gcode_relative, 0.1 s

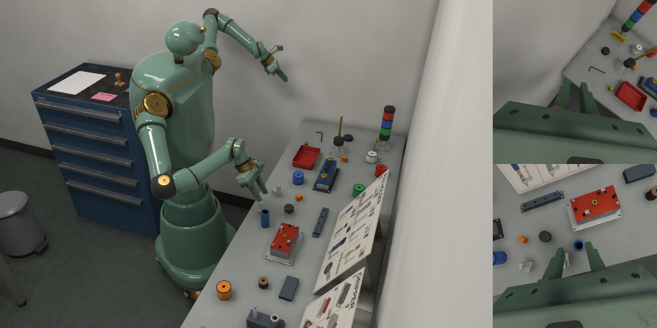R 490 -238 151, 49 -5 -87, -10 -100 1, 40. L 344 525 277, 60 26 -76, 41 -91 1, 19. Base. Camera 903 -1342 1157, -32 74 -59, 93 37 -4

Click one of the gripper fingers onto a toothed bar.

T1 G91 G1 X-0.2 Y12.2 Z-10.5 A-0.7 B-2.8 C-1.5 S39.7
